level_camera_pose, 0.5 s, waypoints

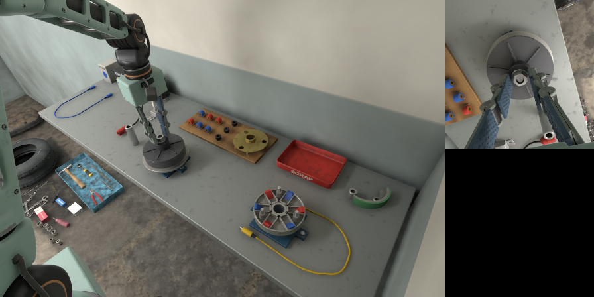R -229 472 596, 0 100 0, -72 0 -70, 29. Camera 588, -7 68 73, 99 10 0
R443618399500600500428500430029

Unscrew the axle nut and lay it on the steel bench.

R443618399499600500405499530030
